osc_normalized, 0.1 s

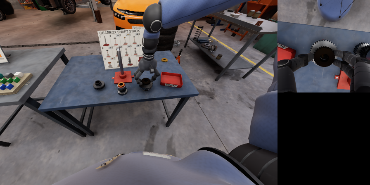R 601 -89 74, 0 2 -100, -10 99 2, 56, tips 0 -40 170, 15 40 172, -15 38 171. Base. Camera 132 -9 525, 63 -4 -77, -6 -100 0

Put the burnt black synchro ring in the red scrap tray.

[0.006, -0.013, 0.065, 0.000, 0.000, -0.007, 0.46, 0.000, 0.007, -0.003, 0.000, -0.007, -0.004, 0.000, 0.000, 0.000, 0.000, 0.000, 0.000]
